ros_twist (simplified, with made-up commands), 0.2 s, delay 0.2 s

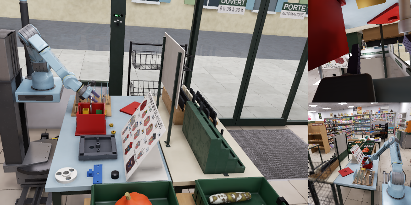R 433 -418 923, 78 -13 -62, 15 99 -2, 71. Base. Camera 433 -1930 1625, 21 88 -42, 98 -19 9

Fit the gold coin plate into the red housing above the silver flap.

twist: {linear: {x: 0.000, y: -0.001, z: -0.109}, angular: {x: 0.00, y: 0.00, z: 0.00}}
gripper: {position: 0.071}
cmd_vel: {linear: {x: 0.000, y: 0.000}, angular: {z: 0.00}}
